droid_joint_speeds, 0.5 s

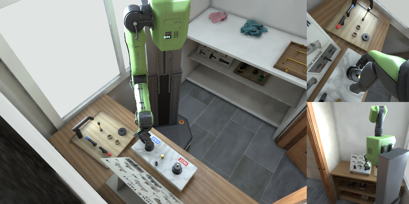R joints 9 2 92 -106 143, 450 -177 125, 41 34 -85, -69 -49 -53, 61, tips 15 9 124, 24 86 125, 6 84 125, -10 40 66. Torso joints 932. Camera 972 -188 1160, -61 6 -79, 14 99 -3

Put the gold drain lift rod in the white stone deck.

[-0.12, 0.08, 0.52, -0.23, -0.07, 0.63, 0.000, 0.025, 0.000, 0.000, -0.026, 0.000, 0.001, -0.025, 0.000, 0.000, 0.000, 0.000, 0.000]
